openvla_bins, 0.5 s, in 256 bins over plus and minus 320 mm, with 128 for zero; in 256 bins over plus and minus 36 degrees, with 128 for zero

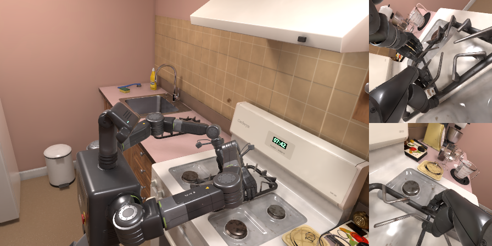R 289 317 1197, 10 81 57, 49 46 -74, 36, tips 15 18 124, 20 69 126, 4 69 126, -13 69 122, -28 64 109. L 201 253 1328, 10 81 58, -48 -47 74, 36, tips 15 -20 125, 21 -70 126, 4 -71 126, -12 -71 122, -27 -65 109. Base. Camera 1756, 5 -91 -42

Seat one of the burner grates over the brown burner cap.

128 128 128 128 128 128 55 128 128 128 128 128 128 128 128 128 128 128 128 128 128 128 128 128 128 128 128 128 56 128 128 128 128 128 128 128 128 128 128 128 128 128 128 128 126 82 128
